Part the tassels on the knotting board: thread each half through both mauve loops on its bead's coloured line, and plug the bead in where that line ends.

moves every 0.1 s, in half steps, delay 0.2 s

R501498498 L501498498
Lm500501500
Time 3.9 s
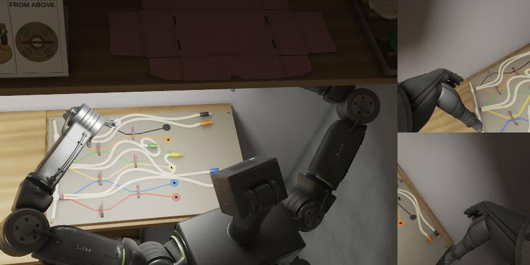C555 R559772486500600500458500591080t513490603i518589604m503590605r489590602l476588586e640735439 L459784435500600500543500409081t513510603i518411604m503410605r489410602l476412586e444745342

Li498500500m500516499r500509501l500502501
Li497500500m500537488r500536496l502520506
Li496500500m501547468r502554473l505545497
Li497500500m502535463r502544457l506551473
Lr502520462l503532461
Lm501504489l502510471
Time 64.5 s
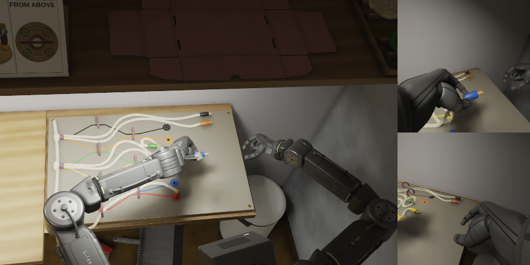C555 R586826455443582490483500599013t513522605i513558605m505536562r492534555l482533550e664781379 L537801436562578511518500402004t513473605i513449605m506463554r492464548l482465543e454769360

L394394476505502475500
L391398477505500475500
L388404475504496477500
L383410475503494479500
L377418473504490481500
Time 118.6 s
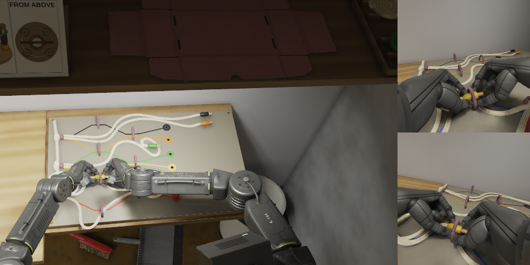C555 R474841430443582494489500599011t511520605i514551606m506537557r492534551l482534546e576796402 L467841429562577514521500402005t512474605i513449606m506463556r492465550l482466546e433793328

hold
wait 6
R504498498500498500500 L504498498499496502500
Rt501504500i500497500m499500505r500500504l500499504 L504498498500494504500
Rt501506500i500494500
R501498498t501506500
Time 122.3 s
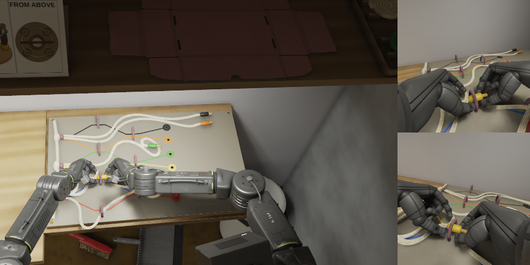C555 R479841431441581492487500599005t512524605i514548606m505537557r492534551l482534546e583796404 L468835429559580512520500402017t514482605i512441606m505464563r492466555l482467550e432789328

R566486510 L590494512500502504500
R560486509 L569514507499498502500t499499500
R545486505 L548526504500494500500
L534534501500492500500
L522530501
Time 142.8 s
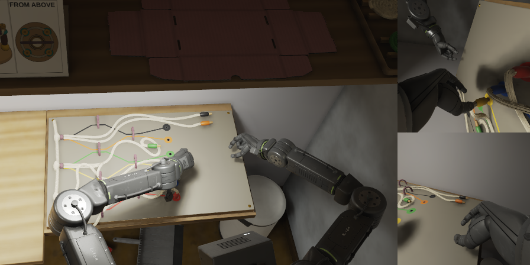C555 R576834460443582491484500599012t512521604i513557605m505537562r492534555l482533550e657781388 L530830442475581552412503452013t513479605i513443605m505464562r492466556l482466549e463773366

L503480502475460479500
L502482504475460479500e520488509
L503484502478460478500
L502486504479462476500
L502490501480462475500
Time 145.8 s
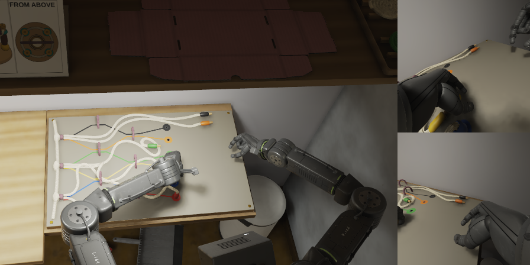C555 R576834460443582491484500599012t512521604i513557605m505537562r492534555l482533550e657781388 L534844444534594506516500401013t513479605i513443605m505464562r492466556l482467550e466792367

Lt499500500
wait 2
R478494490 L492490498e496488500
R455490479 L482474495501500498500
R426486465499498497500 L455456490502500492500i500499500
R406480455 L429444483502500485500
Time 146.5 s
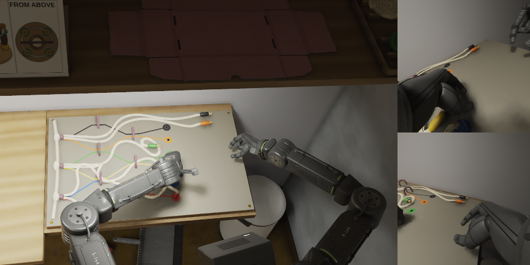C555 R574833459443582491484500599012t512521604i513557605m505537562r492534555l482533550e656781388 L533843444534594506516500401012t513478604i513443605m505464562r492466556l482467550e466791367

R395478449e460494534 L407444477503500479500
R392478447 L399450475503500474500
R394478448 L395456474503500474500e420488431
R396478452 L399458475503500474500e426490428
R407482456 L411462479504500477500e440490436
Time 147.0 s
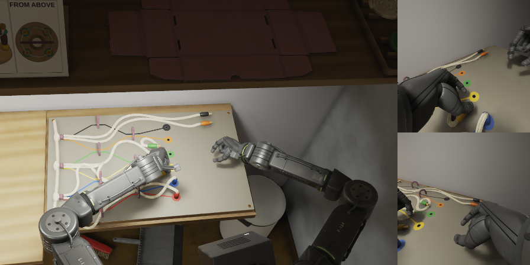C555 R556830450444582490483500599012t512521604i513557605m505537562r492534555l482533550e648781395 L519833440545589507516500401013t512478604i513442605m505464562r492466556l482467550e450788356

R424486464 L429470480504500481500e455492449
R452490475 L454480488502500488500
R476494486
hold
hold
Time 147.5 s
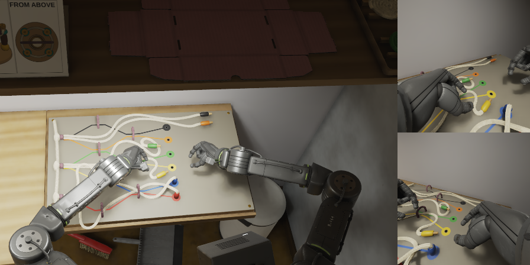C555 R540827443444582491483500599012t512521604i513557605m505537562r492534555l482533550e640781400 L504827437556582509516500401013t512478604i513442605m505464562r492466556l482467550e441786346

hold
hold
R483508497500488500500
R466520495500474500500
R448530494500462500500
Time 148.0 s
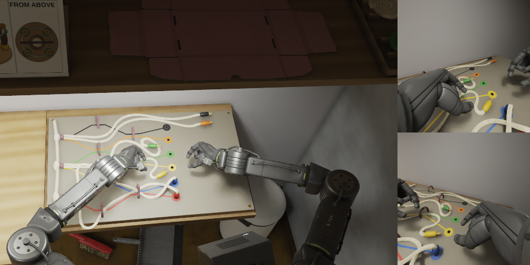C555 R539827443444582490482500598012t512521604i513557605m505537562r492534555l482533550e639782400 L503827437557582509516500401013t512478604i513442605m505464562r492466556l482467550e441786346

R442534492500456500500
R438534492500454500500
R439532493499454502500
R444532493501458503500
R450532495501466503500e445520515
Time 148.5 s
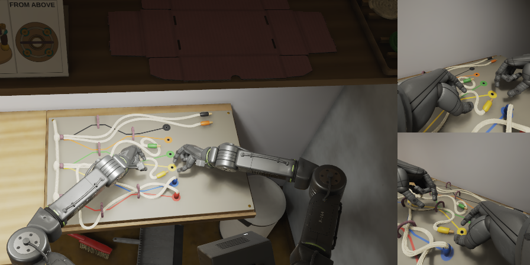C555 R527835441451582471452501587012t512521604i513557605m505537562r492534555l482533550e629782404 L503827437557582509516500401013t512478604i513442605m505464562r492466556l482467550e441786346

R465532494502478501500e457520510
R478532494502490501500e468516507
R488532493502500501500
R494530494502504501500
R497522494500504500500
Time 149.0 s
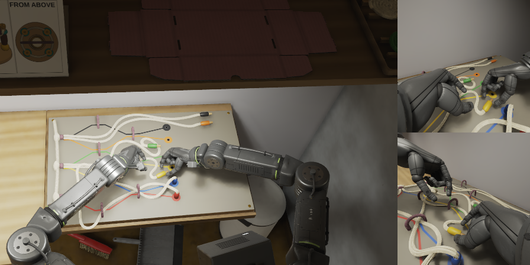C555 R521842440453582466442500581012t512521604i513557605m505537562r492534555l482533550e621785406 L503827437557582509516500401013t512478604i513442605m505464562r492466556l482467550e441786346

hold
R502504497500502500500
R502500497t500502500i500497500
Rt500504500i500499500
hold
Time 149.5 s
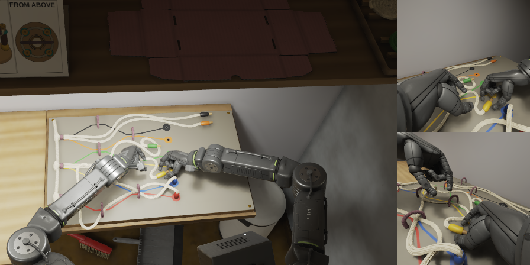C555 R520844440453582467443500582012t513522604i513557606m505537562r492534555l482533550e621786407 L503827437557582509516500401013t512478604i513442605m505464562r492466556l482467550e441786346

Rt500504500
hold
Rt500503501
Rt500503501
Rt500504500
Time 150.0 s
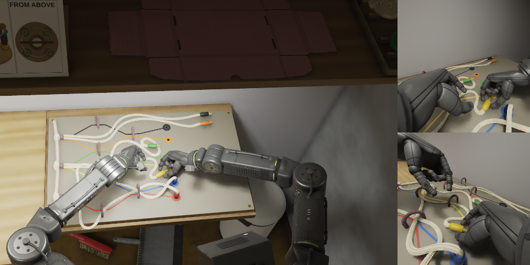C555 R520844440453582467443500582007t513527604i513557606m505537562r492534555l482533550e621786407 L503827437557582509516500401013t512478604i513442605m505464562r492466556l482467550e441786346

Rt499506500
Rt499506500
Rt499502499i500498499
Rt499505497i500493498m500500499l501500499
Rt499507497i501491498m500500497r500500497l501500498
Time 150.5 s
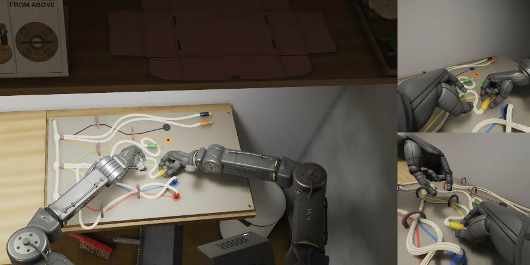C555 R521844439453582467443500582003t514531606i513557605m505537562r492534555l482533550e621786407 L503827437557582509516500401013t512478604i513442605m505464562r492466556l482467550e441786346

hold
Ri501494499m500500497l500500498
Ri501493499m500500497r500500498l500500498
Rt499505498i500495499r500500498l500500498
Rt499504499i500496499m500500498
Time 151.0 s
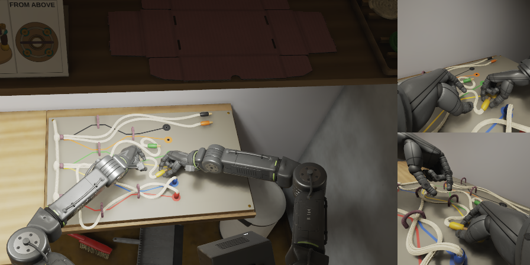C555 R520844440453582467443500582002t514531605i513555605m505537558r492534552l482533548e621786407 L503827437557582509516500401013t512478604i513442605m505464562r492466556l482467550e441786346

Rr499501499l500501499
Rt500506499i501495499
Rt500506498l500501499
Rt500507497i501494498r500501499
Rt500508497i501492498m500500499l500500499
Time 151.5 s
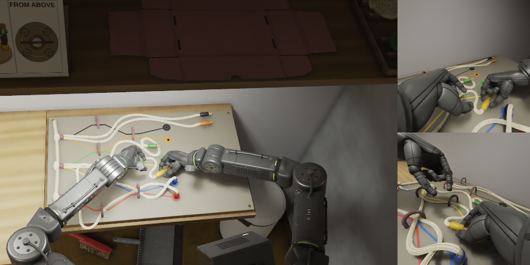C555 R520844440453582467443500582002t514531605i513555605m505537556r491534550l482534546e621786406 L503827437557582509516500401013t512478604i513442605m505464562r492466556l482467550e441786346

R499492497500502500500t500506499i501494499 L504504509501500494500t500499500i500501500
R500478500500506500500t499505499i500495499 L511510529503500483500t501494499i501506499m500500499r500500499
R500468504500514500500t500505499m500500501r500500501l501500500 L518518545505500475500t500498500i500502500m500499500r500501500
R501466510500524500500l501500501 L524520555505500471500t500498500i500502500r500501500
R501470514500534500500 L519518548505500475500t500495499i500505499m500500499r500500499l500500499
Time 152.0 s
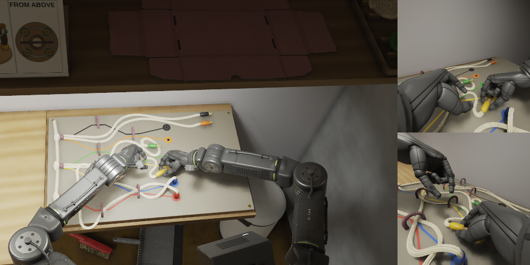C555 R520841440452582469447500585002t513531605i512555605m505537556r492535550l482534545e621785407 L505828442564576510516500401008t513475604i513446605m505463562r492467555l482467550e443789348

R501474514500538500500 Lt500499500i500501500m500500501r500499500l500499500
R498478515500542500500 L506504510502498492500t500495499i500505499m500500499r500499499
R498478515502542501500 Lt500502501i500498501m500500501r500500501l500500501
R499478518501542503500
R499478518501542503500e485508503 L501500498
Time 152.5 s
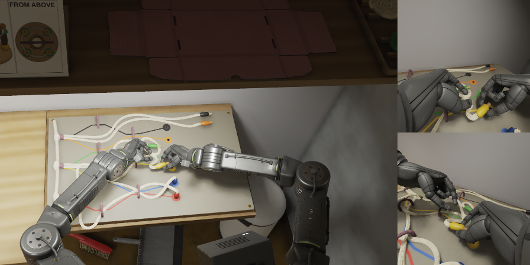C555 R520836444445582483471500596002t513531605i512556605m505537556r492535551l482534546e622785406 L507830447571570512516500401004t513473604i513448605m505463562r492466555l482467550e447793351

R500482516501536503500 Li499499500
R500488509
hold
hold
hold
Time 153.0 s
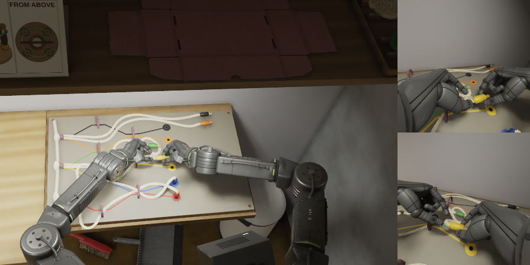C555 R520833447442581494489500599002t513531605i512556605m505537556r492535551l482534546e620786407 L507830447571570512516500401007t513474605i513447605m505463562r492466556l482467550e447793351

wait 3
L504498498
R503498499 L504498498500502500500
hold
hold
L502498497
hold
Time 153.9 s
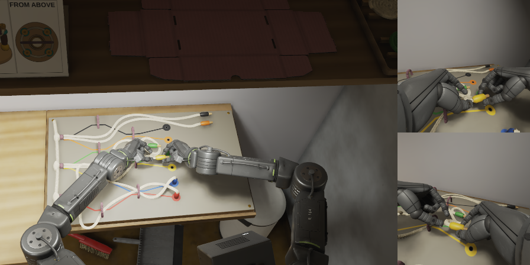C555 R520833447442581494489500599002t513531605i512556605m505537556r492535551l482534546e620786407 L508830447571570511516500401007t513474605i513447605m505463562r492466556l482467550e447793351

hold
L508506498
L513514498500498500500
L517522498
L516522500
L512516500
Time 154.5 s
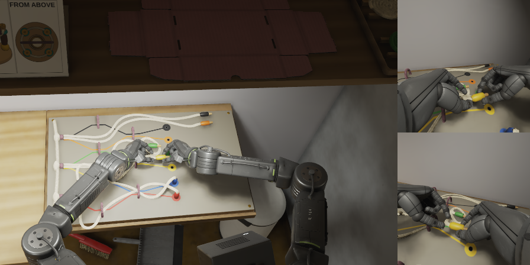C555 R520833447442581494489500599002t513531605i512556605m505537556r492535551l482534546e620786407 L509833447571570512516500401007t513474605i513447605m505463562r492466556l482467550e448794352

hold
hold
Lt500496500i501503500
Lt500494500i501505500
L502498497t500494500i501506500
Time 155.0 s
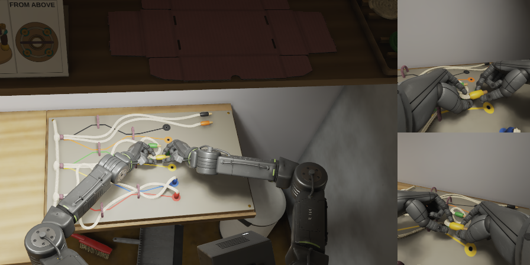C555 R520833447442581494489500599002t513531605i512556605m505537556r492535551l482534546e620786407 L510834447571570512516500401006t513474605i513447606m505463562r492466556l482467550e449795352

Lt500494500i500506500
Lt500494500i500506500
Li501506499
Li501505499
Lt501490497i502510497m500500499r500500498l500500499
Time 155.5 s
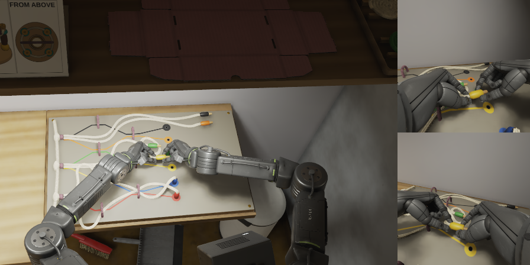C555 R520833447442581494489500599002t513531605i512556605m505537556r492535551l482534546e620786407 L510834447571570512516500401000t512469606i513452607m505463562r492466556l482467550e449795352

Lm500500497l500500498
Lr500500497
Lm500500497l501500498
Rt502505499m500500501 Lm500500498r500500498l501500498
Lm500500498r500499498
Ll500499499
hold
Rt500503499i500497499 Lt501489497i501511497l500499499
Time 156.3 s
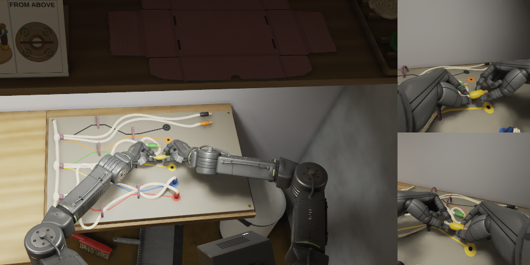C555 R520833447442581494489500599002t514531605i512556605m505536557r492535551l482534546e620786407 L510834447571570512516500401000t513468606i514453607m505463558r492466551l482467547e449795352

Rt499500500i500499500 Lt501488496m500500499r500499499
Rt500499500i500501500 Li502512496m500500498r499499498l500500499
Rt500498500i500502500 Ll500500499
Rt501498500i500502500 Ll500500499
Rt501497500i500503500 Lr500500499
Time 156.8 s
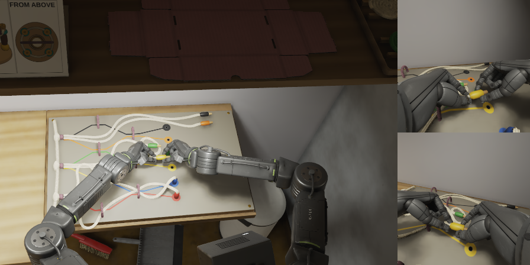C555 R520833447442581494489500599005t513529605i512557605m505537557r492535551l482534546e620786407 L510834447571570512516500401000t513468606i514454606m505463556r491465550l482466545e449795352

Rt500492500m500500502r500500502l500500501
Ri500501500m500499503r500499503
Rt499495499i500498500l500500502
Ri500497500m500500502r500499503
Rm500500502r500500502
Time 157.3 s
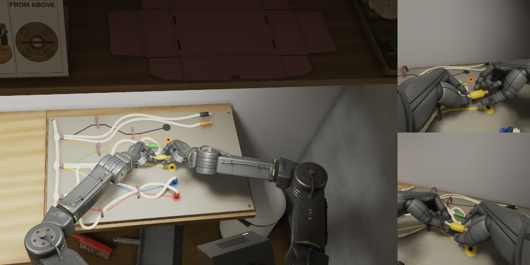C555 R520833447442581494489500599013t513521605i513559605m505536560r492534553l482534547e620786407 L510834447571570512516500401000t513468606i514454606m505463556r491465549l482466545e449795352

Rl500500501
R508490498m500501501r500500501
R522476499m500501501
R547470502501498498500l500499501
R576472504501496498500
R602482507499494497500 L504498498504504505500
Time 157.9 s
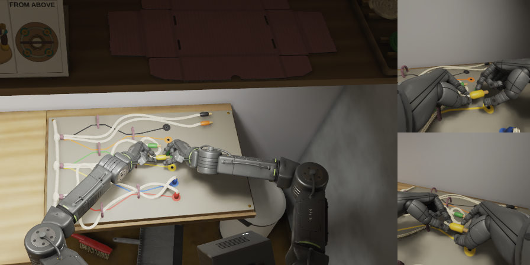C555 R523831448442581494489500599013t513521604i513557605m505536562r492534555l482534549e623785406 L510834447571570512516500401000t513468606i514454606m505463556r491465549l482466545e449795352

R617490509498492499500e592478465 L508496498512512516500
R621496514e590480459 L514494496517518526500
R619502517500494500500e585482456 L518492497521524532500
R618508524 L518490497521524532500
R616512527 L515492497522526533500
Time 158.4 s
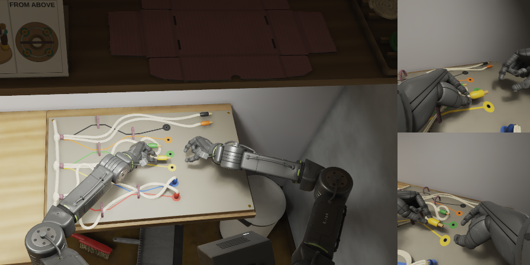C555 R545829450443582491485500599013t513521604i513557605m505536562r492534556l482533550e641781399 L512834447564576512508509401000t513468606i514454606m505463556r491465549l482466545e449794353

R616516532 L515492497522526533500
R615518533 L516492496522526533500
R605516530 L519492495521526535500e512480516
R589514526 L519492495521524535500e510474515
R564510518 L516492496521524535500e512478516
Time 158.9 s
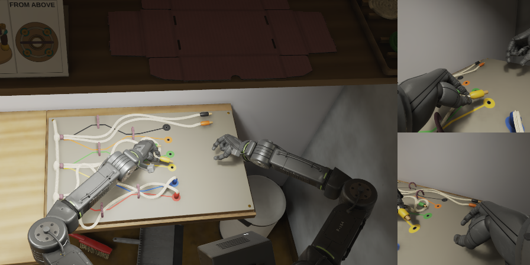C555 R566832456443582491484500599013t513521604i513557605m505536562r492534556l482533550e654780391 L514833447548587514488522403000t513468606i514454606m505463556r491465549l482466545e450791355

R536504509 L515494495522526533500e509482512
R515500502 L516492496521526532500
L516494496521526532500
L516494496522526533500
R499498497 L516494493522526533500
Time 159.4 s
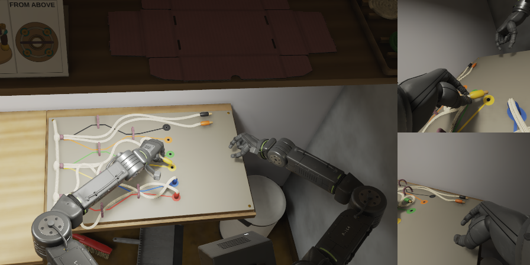C555 R576834460443582491484500599013t513521604i513557605m505536562r492534556l482533550e657780388 L517832447529594520465530411000t513468606i514454606m505463556r491465549l482466545e452787358

L516494493522526533500
L516494493522524533500
L517494494522524533500
L517496494521524535500
L515496495521526535500
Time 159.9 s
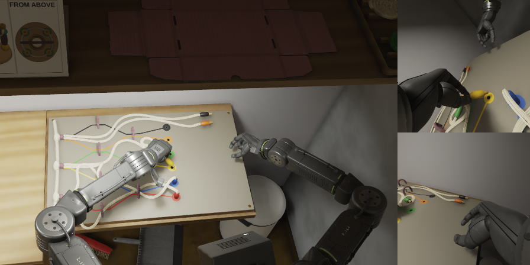C555 R577833460443582491484500599013t513521604i513557605m505536562r492534556l482533550e657780388 L520831447511594531443532424000t513468606i514454606m505463556r491465549l482466545e454784360

L515496495521526535500
L516496493522526533500
L516496493522526533500
L515494495522526533500
L515496495521526532500
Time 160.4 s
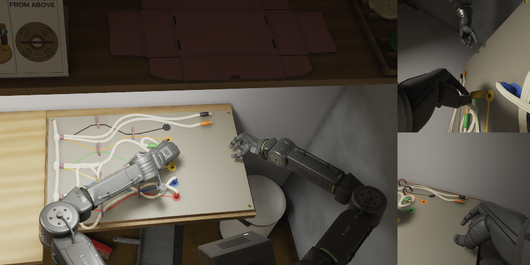C555 R577834460443582491484500599013t513521604i513557605m505536562r492534556l482533550e657780388 L523831446493588546422524443000t513468606i514454606m505463556r491465549l482466545e456781362

L515496495521526532500e514476512
L514496492522524533500e514480512
L514496492521524535500
L514498492521524535500
L510498494518522529500
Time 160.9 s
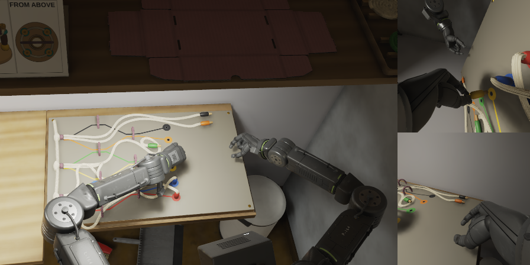C555 R577833460443582491484500599013t513521604i513557605m505536562r492534556l482533550e656780388 L526830446484579559410513459000t513468606i514453606m505463556r491465549l482466545e458777363

hold
L502498497
hold
hold
hold
